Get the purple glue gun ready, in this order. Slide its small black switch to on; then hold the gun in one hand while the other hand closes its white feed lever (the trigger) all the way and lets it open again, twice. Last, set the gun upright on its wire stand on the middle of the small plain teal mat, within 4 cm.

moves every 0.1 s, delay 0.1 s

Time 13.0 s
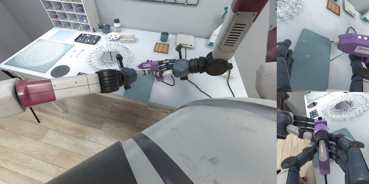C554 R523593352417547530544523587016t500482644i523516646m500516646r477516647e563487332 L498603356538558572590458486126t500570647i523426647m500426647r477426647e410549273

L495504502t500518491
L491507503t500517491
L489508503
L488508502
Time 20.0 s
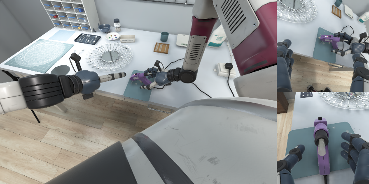C554 R511619360425558531537498593079t500451645i523548647m500547647r477548647e548506342 L468585332539558571589458485126t500576645i523426647m500426647r477426647e381533248

R506496497
R509493496
R512490495
R514487494
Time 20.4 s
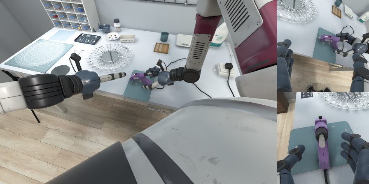C554 R514617358425558531537498593079t500451645i523548647m500547647r477548647e549504341 L468585332539558571589458485126t500576645i523426647m500426647r477426647e381533248

R516484493
R519480492
R522476491e508478490
R523473490e508475487
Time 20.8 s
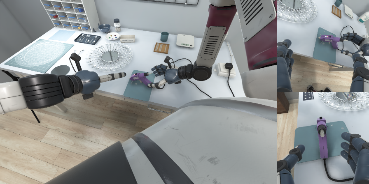C554 R522609355425558531537498593079t500451645i523548647m500547647r477548647e554498339 L468585332539558571589458485126t500576645i523426647m500426647r477426647e381533248

R522472491
R521473491
R517479493
R512485495
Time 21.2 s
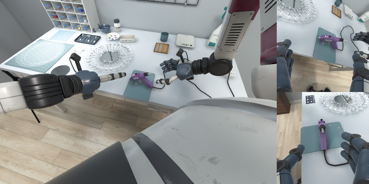C553 R532597351425558532537498593079t500451645i523548647m500547647r477548647e558485332 L468585332539558571589458485126t500576645i523426647m500426647r477426647e380533248

R507490497
hold
R501499500
hold
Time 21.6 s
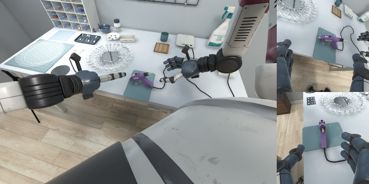C554 R533594350425558531537498593079t500451645i523548647m500547647r477548647e559483330 L468585332539558571589458485126t500576645i523426647m500426647r477426647e381533248

hold
hold
hold
hold
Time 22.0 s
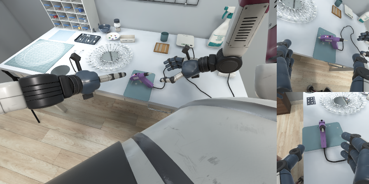C554 R534594350424558531537498593079t500451645i523548647m500547647r477548647e559483330 L468585332539558571589458485126t500576645i523426647m500426647r477426647e381533248

hold
hold
hold
hold
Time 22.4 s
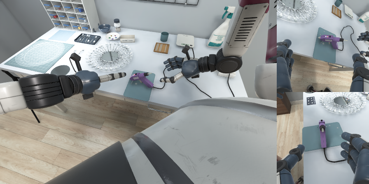C554 R534594350424558531537498593079t500451645i523548647m500547647r477548647e559483330 L468585332539558571589458485126t500576645i523426647m500426647r477426647e381533248

done
